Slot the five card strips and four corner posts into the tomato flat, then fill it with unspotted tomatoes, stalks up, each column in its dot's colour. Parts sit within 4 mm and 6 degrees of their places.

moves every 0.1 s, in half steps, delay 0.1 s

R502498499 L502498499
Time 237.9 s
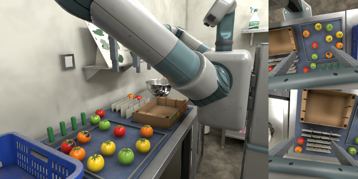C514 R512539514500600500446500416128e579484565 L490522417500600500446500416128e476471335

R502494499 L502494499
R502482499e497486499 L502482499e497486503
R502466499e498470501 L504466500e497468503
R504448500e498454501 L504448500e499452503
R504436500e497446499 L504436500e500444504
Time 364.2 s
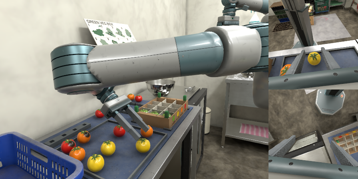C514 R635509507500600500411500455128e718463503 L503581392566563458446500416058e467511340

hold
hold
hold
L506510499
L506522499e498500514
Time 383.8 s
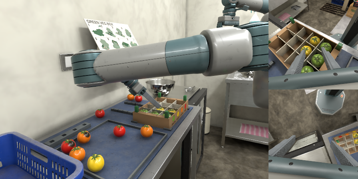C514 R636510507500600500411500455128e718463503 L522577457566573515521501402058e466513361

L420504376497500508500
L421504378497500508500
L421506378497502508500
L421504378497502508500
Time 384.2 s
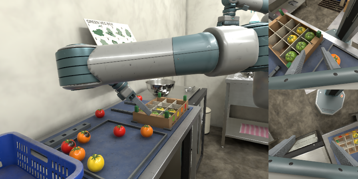C514 R636510507500600500411500455128e718463503 L508578437563576514521501402058e467510341

L422504375497502508500
L423504377498500510500
L423504377498500510500
L421504378497500508500
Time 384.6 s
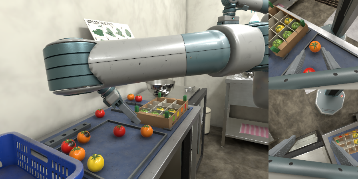C514 R635509507500600500411500455128e718463503 L494579416559579513521501402058e471508323

L421504378497500508500
L421504378497500508500
L421504378498500510500
L421504378498502510500
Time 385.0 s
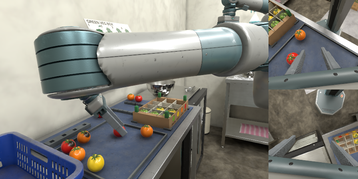C514 R635509507500600500411500455128e718463503 L480580395556582513521501402058e477505309

L424504381497502508500e527492448
L433504394497500508500e522496457
L447502416496500506500e517500470
L466500445498500505500
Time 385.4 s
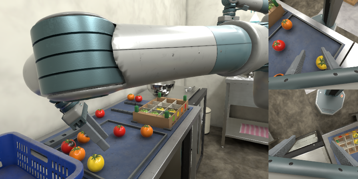C514 R635509507500600500411500455128e718463503 L467581376552585512521501402058e482504300

L485500472
hold
hold
hold
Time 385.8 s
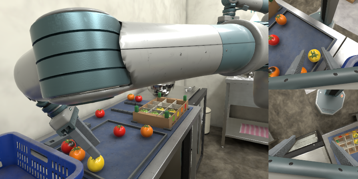C514 R635510507500600500411500455128e718463503 L464582370551585511521501402058e483503299

hold
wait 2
L503496503
hold
hold
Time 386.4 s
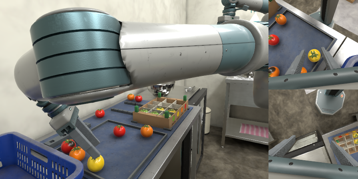C514 R635509507500600500411500455128e718463503 L464582371551586511520501402058e483503299

hold
hold
L504510498
L504522498498500501500
L504532498
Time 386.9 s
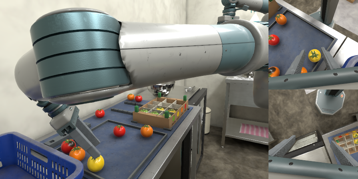C514 R635509507500600500411500455128e718463503 L464583371551586511521500402058e482504300

L504534498
L504532498
L504526498
L502514499
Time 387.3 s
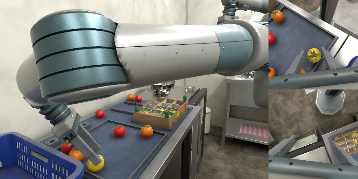C514 R635510507500600500411500455128e718463503 L464589371551586510520500402058e482504301

hold
hold
L502498499500500500497
L502498499500500500496
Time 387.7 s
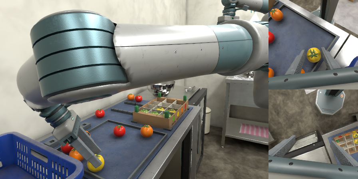C514 R635509507500600500411500455128e718463503 L464590371550586510520500402055e481504301

L502498499500500500497
hold
L504498498500500500497
hold
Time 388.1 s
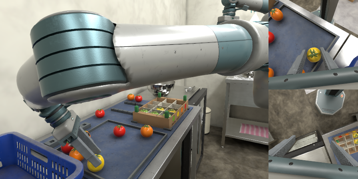C514 R635509507500600500411500455128e718463503 L464590371551586510521500402049e481504302

L504498498500500500497
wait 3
L503480501
L504466505500500500497
L514456522501500502496
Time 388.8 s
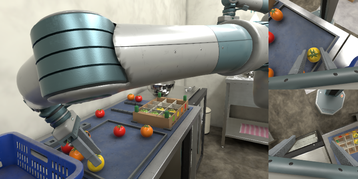C514 R635510507500600500411500455128e718463503 L464589371551586510520500402047e482504301

L527458545501500502508
L542458578
L552460601
L560460618
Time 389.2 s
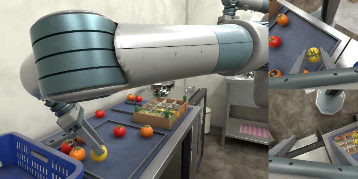C514 R636509507500600500411500455128e718463503 L468582379550586510520500402046e480504304

L564462623
L565464624
L566466622
L566466622
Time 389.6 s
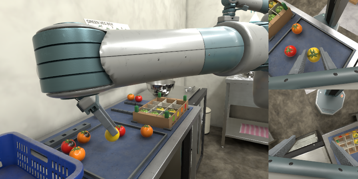C514 R635510507500600500411500455128e718463503 L478576400550586510520500402046e474506316

L566464622
L565464624e465504603
L565466624e471498610
L565468624
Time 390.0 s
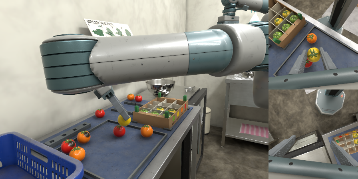C514 R635510507500600500411500455128e718463503 L489571421550586510520500402046e468507333

L564470623
L565472624
L565474624
L567478624e497498631
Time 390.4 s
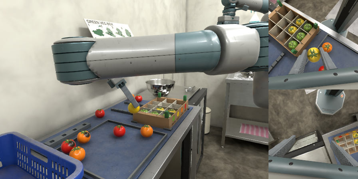C514 R635510507500600500411500455128e718463503 L500566443550586510520500402046e466507353

L565482624e504494630
L565490624e511494631
L565498624
L562514619
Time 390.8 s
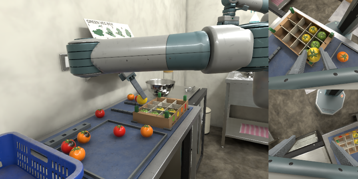C514 R636510507500600500411500455128e718463503 L510564464550586510520500402046e467506375

L557528608
L541542576
L524546544
L510532517
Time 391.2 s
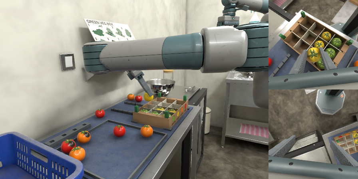C514 R636510508500600500411500455128e718463503 L519569481550586510520500402046e471509391

L503516503
hold
hold
hold
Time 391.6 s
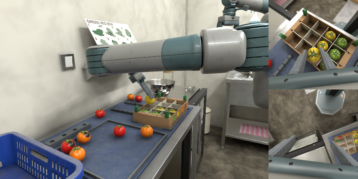C514 R636509507500600500411500455128e718463503 L520573483550586511521500402046e471510392

L501498497499500498500
hold
L501508497
L499528498
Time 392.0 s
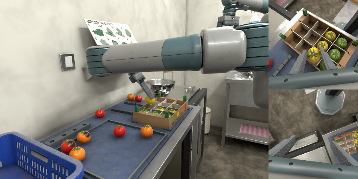C514 R636510507500600500411500455128e718463503 L520573483551586510520500402046e471511392

L499548498
L499558498
L501554497e504524505
L501544497e504516509
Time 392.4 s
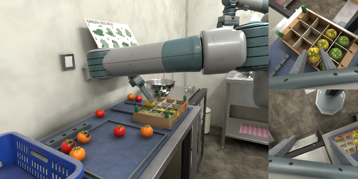C514 R636510507500600500411500455128e718463503 L520580483551586510520500402046e471515392

L501528497
L502514499
L502502499
hold
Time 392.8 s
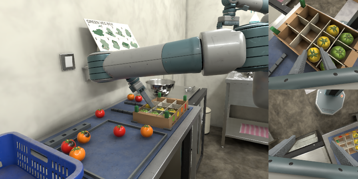C514 R636510507500600500411500455128e718463503 L520586483551586510521500402046e472516392

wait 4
L500498496
hold
hold
hold
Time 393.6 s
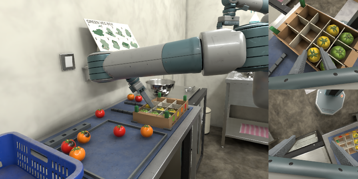C514 R636510507500600500411500455128e718463503 L520586482551586510521500402046e472516392

hold
L501498497500500500510
L501498497500500500504
L501488497
L501472497
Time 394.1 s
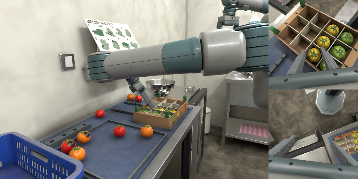C514 R636510507500600500411500455128e718463503 L520586482551586510521500402050e471516392

L498458481501502497508
L494458452503506492500
L488468415502510486500
L482480383503514481500
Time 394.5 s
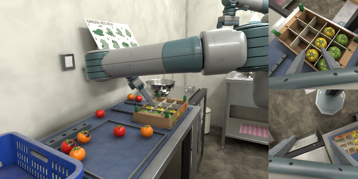C514 R636510508500600500411500455128e718463503 L519579476554584510518500402058e469514385

L478490363504516479500
L479498356503518477500e484510382
L479504351503518477500e489504384
L480506353500518476500
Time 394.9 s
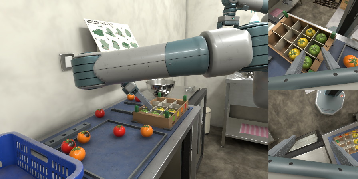C514 R636509507500600500411500455128e718463503 L515579453565576506508500400058e466516365

L478506354500518476500
L480506358500518476500
L482504372500516480500
L487502398500514485500
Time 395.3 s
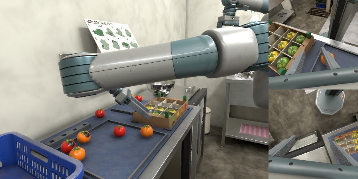C514 R636510507500600500411500455128e718463503 L511580429575567500499501400058e467516346

L492500433498510490500
L498500466
hold
hold
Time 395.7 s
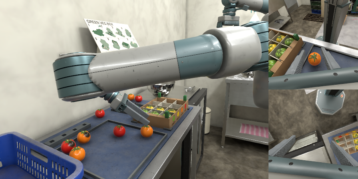C514 R635510507500600500411500455128e718463503 L510580420578563496495500400058e467516341

L502498499500500500500
hold
L502508499
L503528501
L504544500
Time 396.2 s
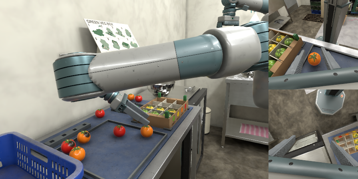C514 R636509507500600500411500455128e718463503 L510581420578563496495500400058e467516342

L504548500
L502536499
L502520499
hold
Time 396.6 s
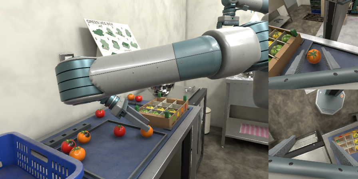C514 R635510507500600500411500455128e718463503 L510589421578563496494500400058e467519343

hold
L502498499500500500497
L502498499500500500496
L502498499500500500497
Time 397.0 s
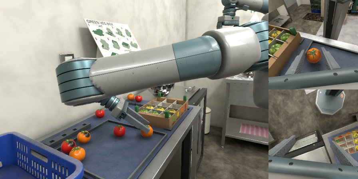C514 R636510507500600500411500455128e718463503 L510589421578563496495500400054e467519343

hold
L504498498500500500497
hold
L502498499500500500497
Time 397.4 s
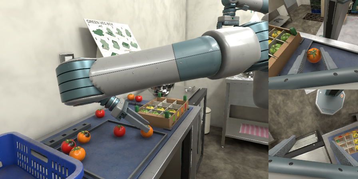C514 R636510507500600500411500455128e718463503 L510589421578563496495500400049e467519343

hold
L502498499
hold
L504498498501500502497
L502498499501500502496
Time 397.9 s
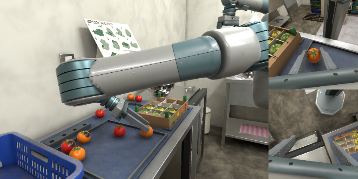C514 R635510507500600500411500455128e718463503 L510589421578563496494500400047e467519343

L502498499500500500508
hold
hold
hold
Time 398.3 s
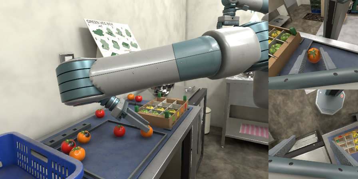C514 R636510507500600500411500455128e718463503 L510589421578563496495500400046e467519344

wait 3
L504498498
hold
hold
L504478498
L505454502
L512420512501498502500e497474499
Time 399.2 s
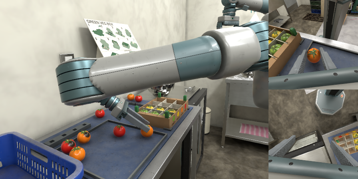C514 R635510507500600500411500455128e718463503 L510587421578563496495500400046e467518343

L522402525500496500500e496470506
L543400546500494500500
L559414568499492498500
L574436587500490500500
